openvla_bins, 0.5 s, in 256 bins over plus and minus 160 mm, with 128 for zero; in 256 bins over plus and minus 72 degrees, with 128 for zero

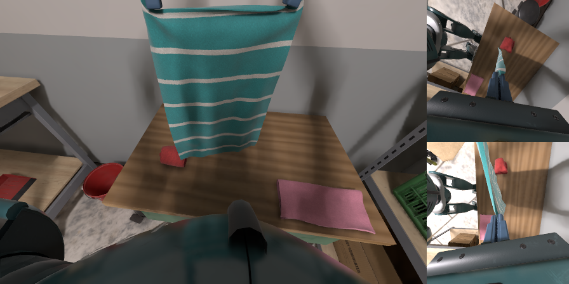R 127 -231 253, -23 68 70, -10 -73 68, 2. L -90 -214 238, 0 69 72, -10 -72 69, 2. Base. Camera 1294, 0 -68 -73

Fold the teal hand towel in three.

128 128 128 128 128 128 2 128 128 128 128 128 128 1 128 128 128
